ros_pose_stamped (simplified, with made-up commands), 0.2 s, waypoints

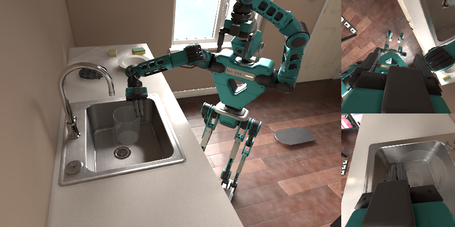R 579 -312 1019, 60 57 -56, 72 -69 7, 8. L 346 -16 1308, 0 0 -100, 0 -100 0, 94. Camera 1231 166 1665, -70 -35 -62, -48 88 5
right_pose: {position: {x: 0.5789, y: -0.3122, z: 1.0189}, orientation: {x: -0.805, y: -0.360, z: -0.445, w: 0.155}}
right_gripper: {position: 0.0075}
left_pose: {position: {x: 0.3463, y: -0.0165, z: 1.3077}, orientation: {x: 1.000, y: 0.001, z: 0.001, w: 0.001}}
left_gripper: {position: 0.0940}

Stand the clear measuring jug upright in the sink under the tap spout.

right_pose: {position: {x: 0.5843, y: -0.3374, z: 0.8984}, orientation: {x: -0.797, y: -0.379, z: -0.441, w: 0.162}}
right_gripper: {position: 0.0001}
left_pose: {position: {x: 0.3464, y: -0.0165, z: 1.3076}, orientation: {x: 1.000, y: 0.001, z: 0.001, w: 0.001}}
